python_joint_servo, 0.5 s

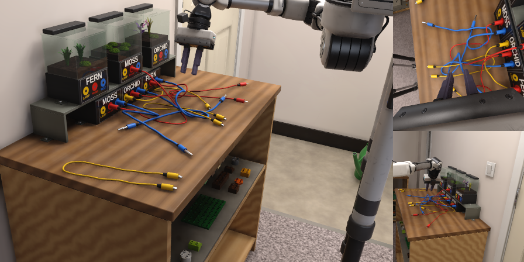R joints 76 92 -84 110 116 -81 -59, 674 -71 133, -2 44 -90, 100 4 -1, 25. Torso joints 605. Camera 166 1032 525, 35 -83 -44, -91 -42 5
arm.servo_j([1.324, 1.606, -1.471, 1.911, 2.030, -1.417, -1.031])
arm.gripper.move(0.025)
torso.move(0.605)

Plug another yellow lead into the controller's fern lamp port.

arm.servo_j([1.230, 1.556, -1.495, 1.930, 2.074, -1.669, -1.574])
